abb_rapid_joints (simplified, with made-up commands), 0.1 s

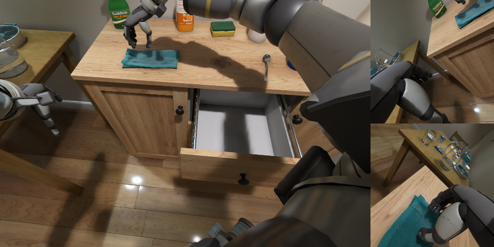R joints 107 50 -66 75 93 -62 -28, 799 -260 871, 1 1 -100, 68 73 1, 34, tips 13 16 104, 18 63 105, 3 63 105, -11 63 102, -23 65 92. L joints 86 29 -51 118 35 -92 44, 677 40 870, 4 -1 -100, -95 30 -4, 81, tips 13 10 103, 18 -89 104, 3 -89 105, -11 -90 102, -24 -88 86. Torso joints 114. Camera 305 -45 1185, 43 -35 -83, -63 -77 0
T_ROB_R: MoveAbsJ [106.5,49.7,-66.1,75.3,92.6,-62.1,-27.7], v10, fine, tool0;
T_ROB_R: g_MoveTo 33.9;
T_ROB_R: Set_thumb [12.7,16.1,104.2];
T_ROB_R: Set_index [17.5,62.6,105.2];
T_ROB_R: Set_middle [3.4,62.6,104.9];
T_ROB_R: Set_ring [-10.6,62.6,102.4];
T_ROB_R: Set_little [-22.8,64.7,91.8];
T_ROB_L: MoveAbsJ [85.7,28.6,-51.0,117.6,34.5,-92.0,44.3], v10, fine, tool0;
T_ROB_L: g_MoveTo 80.6;
T_ROB_L: Set_thumb [12.6,10.3,103.3];
T_ROB_L: Set_index [17.7,-89.0,104.3];
T_ROB_L: Set_middle [3.4,-89.5,105.3];
T_ROB_L: Set_ring [-10.6,-90.1,102.1];
T_ROB_L: Set_little [-23.6,-87.9,85.7];
Set_torso [113.6];

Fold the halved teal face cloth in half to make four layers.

T_ROB_R: MoveAbsJ [103.9,58.5,-65.8,82.2,96.8,-60.1,-30.2], v400, fine, tool0;
T_ROB_R: g_MoveTo 34.3;
T_ROB_R: Set_thumb [12.6,16.2,104.2];
T_ROB_R: Set_index [17.6,62.6,105.3];
T_ROB_R: Set_middle [3.9,63.2,104.9];
T_ROB_R: Set_ring [-10.8,63.0,102.5];
T_ROB_R: Set_little [-22.8,64.9,91.8];
T_ROB_L: MoveAbsJ [85.7,28.6,-51.0,117.6,34.5,-92.1,44.3], v10, fine, tool0;
